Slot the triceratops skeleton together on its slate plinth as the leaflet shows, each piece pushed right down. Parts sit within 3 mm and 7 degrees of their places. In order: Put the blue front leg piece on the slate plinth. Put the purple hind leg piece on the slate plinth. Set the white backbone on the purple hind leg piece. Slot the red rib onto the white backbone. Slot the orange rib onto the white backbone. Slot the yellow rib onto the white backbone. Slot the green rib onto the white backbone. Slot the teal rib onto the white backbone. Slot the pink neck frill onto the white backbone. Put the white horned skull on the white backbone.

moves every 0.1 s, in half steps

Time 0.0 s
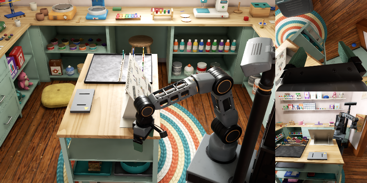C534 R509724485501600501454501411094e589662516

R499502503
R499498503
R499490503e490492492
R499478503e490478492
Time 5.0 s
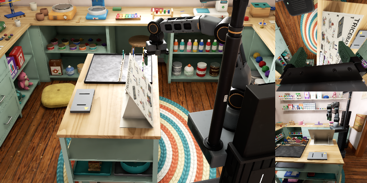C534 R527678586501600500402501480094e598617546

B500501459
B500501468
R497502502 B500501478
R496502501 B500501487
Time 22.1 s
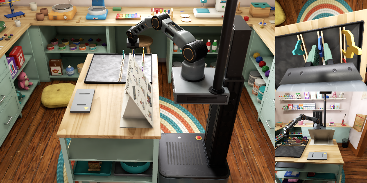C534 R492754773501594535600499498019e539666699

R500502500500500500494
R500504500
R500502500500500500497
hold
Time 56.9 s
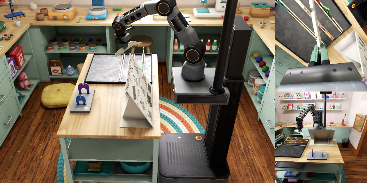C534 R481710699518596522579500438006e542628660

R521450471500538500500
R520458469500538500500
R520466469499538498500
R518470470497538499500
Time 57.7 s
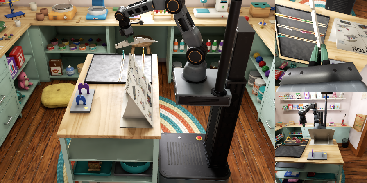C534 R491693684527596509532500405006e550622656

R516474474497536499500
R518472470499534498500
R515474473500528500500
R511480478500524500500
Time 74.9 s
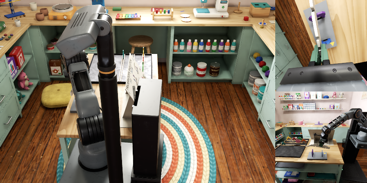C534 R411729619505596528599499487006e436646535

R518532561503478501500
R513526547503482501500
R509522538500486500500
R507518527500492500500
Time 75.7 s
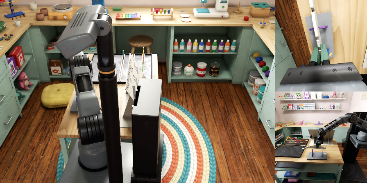C534 R414736628501596529600499501006e438657543

R499504506
R499504506
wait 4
R502504506
hold
hold
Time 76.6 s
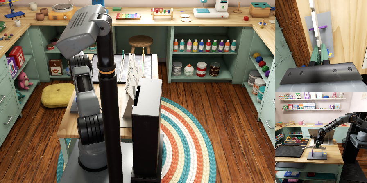C534 R415736628501596529600499500006e438657543

hold
R499504506
R499508506
R496512505
R496516505
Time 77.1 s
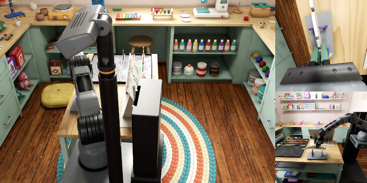C534 R415737628501596529600499501006e438658543

R496516505
R498516504
R498514504
R498510504
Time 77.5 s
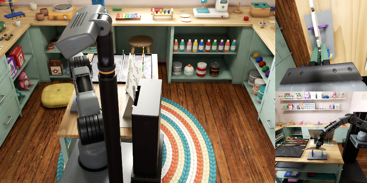C534 R414740627501596529600499501006e437659543

R498506504
R499504506
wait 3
R497502507
R496502505
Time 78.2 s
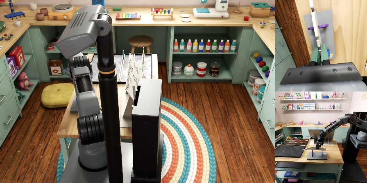C534 R414741627501596529600499501006e437659543

hold
hold
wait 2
R497504507
R497506507
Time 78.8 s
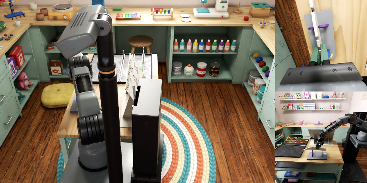C534 R414741627501596529600499501006e437659543

R499510506
R499512506
R499514506
R499518506
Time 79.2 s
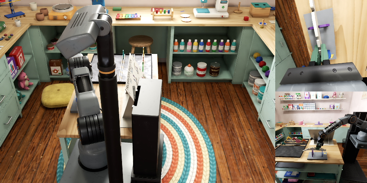C534 R414743627501596529600499501006e437660544

R499522506
R500522507
R500520507
R500518507
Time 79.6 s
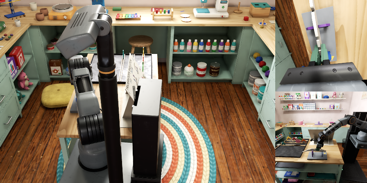C534 R414747627501596529600499501006e437662544

R497518507
R497518507
R497514507
R500512507
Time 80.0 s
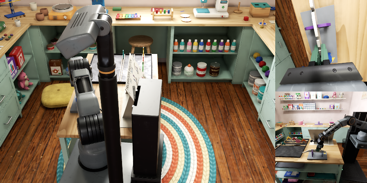C534 R414749627501596529600499501006e436664545

R500510507
R499510506
hold
hold
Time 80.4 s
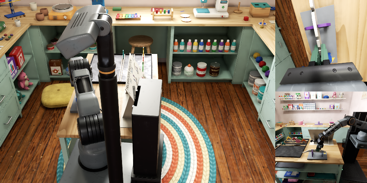C534 R414749627500596528600499501006e436664545

R499508506500500500510
R499506506500500500507
hold
hold
hold
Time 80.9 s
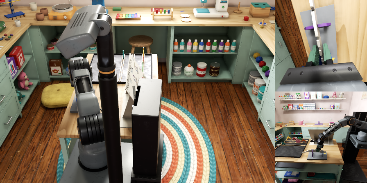C534 R414750627500596528600499501015e436664545

hold
hold
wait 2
R498498508
R500492507
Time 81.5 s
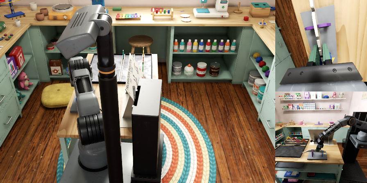C534 R414749627500596529600499501013e436664545

R499484506
R498480504
R496474498
R494472492500500500517
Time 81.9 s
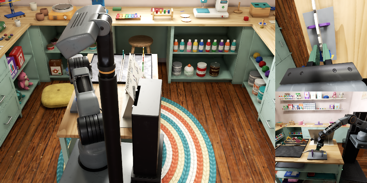C534 R413743626500596529600499501013e437660544

R491472480500502500500
R487474467
R481476455500502500500
R477480443500504500500
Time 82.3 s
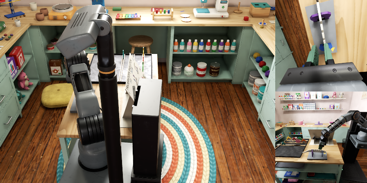C534 R410737617501596529600500499024e436651538

R474490430
R472498420498504501500
R468506411498506501500
R465512403499506498500
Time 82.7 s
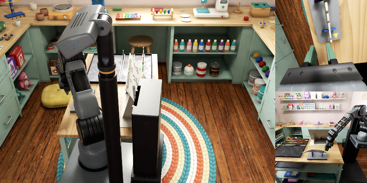C534 R404736599501596529600500495030e433640529

R462514400499504498500
R464512401500504500500
R467512406498506501500
R469512412498506501500
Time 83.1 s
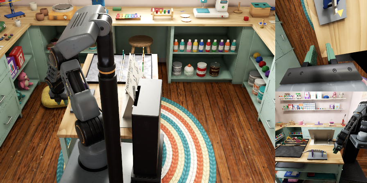C534 R396739577503596530600500492030e430632518

R472510427
R476508437500502500500
R480508450499504498500
R484508463
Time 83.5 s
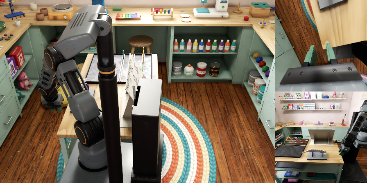C534 R392740565504595530599500490030e427629512

R490506475
R494504485498500501500
hold
hold
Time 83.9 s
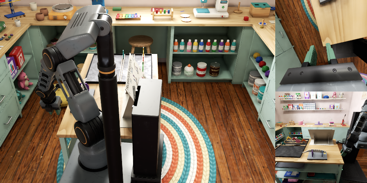C534 R391740561503596529599500489030e426628510

R498502504
hold
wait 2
B496500500
B486500498
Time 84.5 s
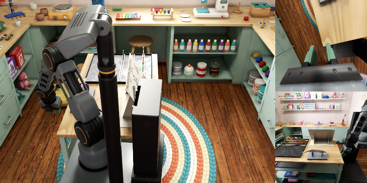C534 R391740561504596529599500489030e427628510

B472500497
B458500495
B448500494
B443500493
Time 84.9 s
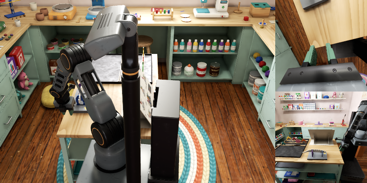C534 R412740559504596529599500488030e443628508

B443500493
B446500493
B453500494
B465500495
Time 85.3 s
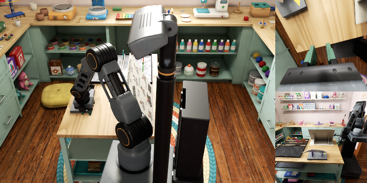C534 R436740559504596529599500486030e466628506

B481500497
B493500500
B497500506
R499504503 B494500513
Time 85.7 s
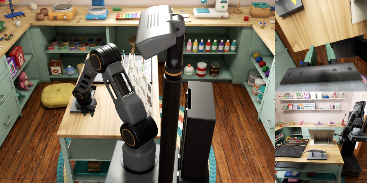C534 R437740556505595530599499487030e471628504

B489500519
B485500525
B481500530
R499502506 B477499536
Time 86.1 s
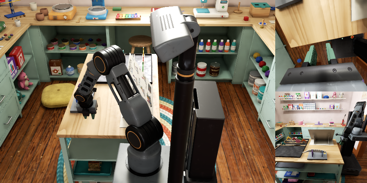C534 R439740550502596529600500494030e476628501

B474499541
B471499546
B468499550
B464498556
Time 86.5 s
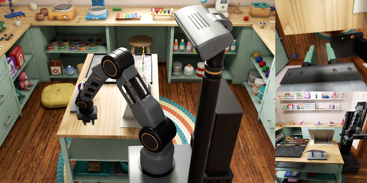C534 R440740537498596529600500508030e483628494

B461498561
B458498564
B456497567
R501504512 B452497574
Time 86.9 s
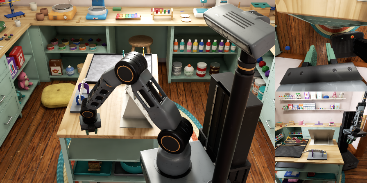C534 R445740522493596529597500525030e497628486

R500500500 B451496576
B449496577
B448496580
B446496582
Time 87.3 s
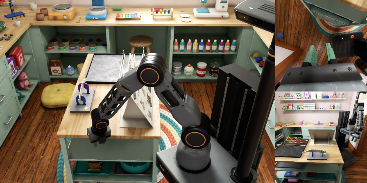C534 R458740500486596526587500550030e516627479

R499500503 B446496583
B445495585
B444495588
B443495588
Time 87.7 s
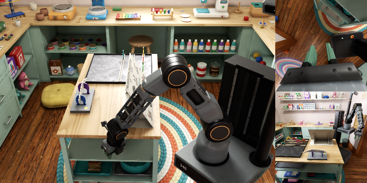C534 R476740481479595522571499570030e537627478

B445495585
B444495585
B445495583
B445495582
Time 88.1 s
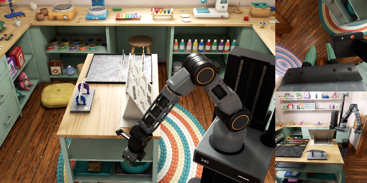C534 R497740471475596515551499586030e555628482

B447495580
B449495577
B450496576
B452496572
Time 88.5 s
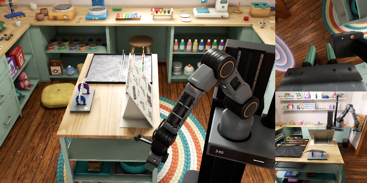C534 R518740466472596509529500596030e573628490

B455496569
B456496567
B459497560
B463497555
